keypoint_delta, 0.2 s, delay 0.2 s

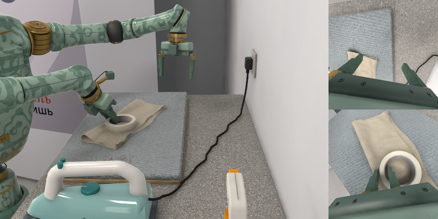R -193 475 1143, 36 82 44, 78 0 -63, 25. L 31 387 1337, -6 99 -13, 91 0 -41, 110. Camera 527, -1 37 93, 100 4 0

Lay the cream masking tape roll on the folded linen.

R495487495490500509512500491 L500500500
